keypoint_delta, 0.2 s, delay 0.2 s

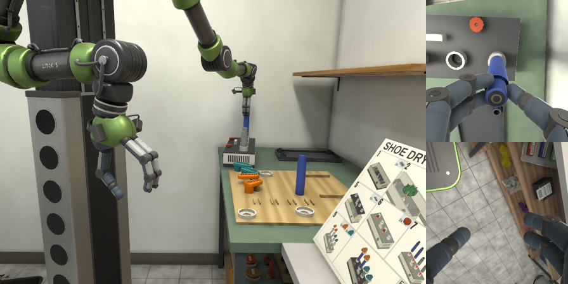R -150 205 545, 35 93 -12, 88 -37 -31, 60, tips 0 -39 145, 12 38 146, -12 38 146. L 184 176 1613, -2 100 -1, 20 2 98, 14, tips 0 18 146, 12 -12 146, -12 -14 145. Base. Camera 396, 0 21 98, 100 -1 0

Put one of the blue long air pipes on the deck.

R500500501497501500504498498t500500500i500500500m500500500 L500526499496499485501499512t500495498i500505499m500502500 B500500500
